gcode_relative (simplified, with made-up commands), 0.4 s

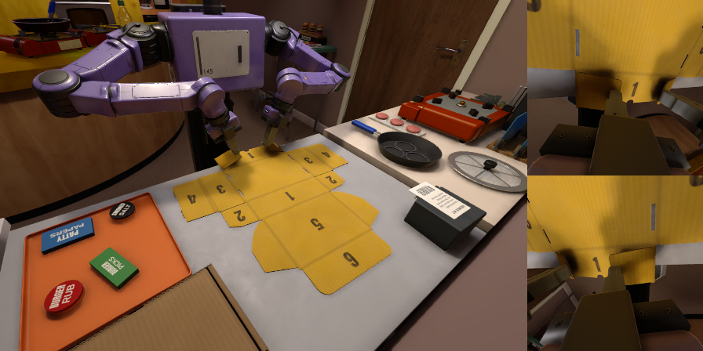R 351 -63 43, -1 35 -94, 3 -93 -35, 0. L 349 62 43, 0 -35 -94, 2 -94 35, 0. Base. Camera 981 -323 467, -68 40 -62, 49 87 4

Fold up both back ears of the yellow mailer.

T1 G91 G1 X40.9 Y-31.3 Z50.7 A-5.3 B-0.5 C1.1 S0.0
T2 G91 G1 X40.4 Y31.8 Z51.0 A6.0 B0.4 C-1.0 S0.1
